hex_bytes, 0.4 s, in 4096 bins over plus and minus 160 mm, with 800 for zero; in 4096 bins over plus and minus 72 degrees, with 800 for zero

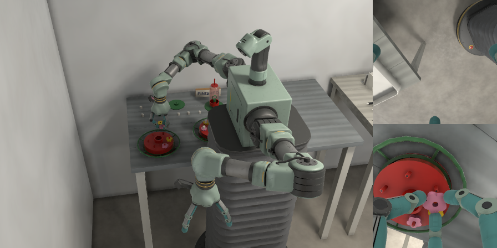R -149 1253 1628, 0 100 -1, 99 0 15, 27, tips 0 -21 146, 19 11 147, -19 11 147. L 39 1034 857, 0 100 0, -15 0 99, 142, tips 0 82 147, 71 -41 147, -71 -41 147. Base. Camera 1352, -1 61 79, 100 2 0

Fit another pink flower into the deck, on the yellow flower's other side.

7FE7D48117F8800800E948008008008008008008008008008367FE80F8007FA8000008008008008008008008008008007A37FC800
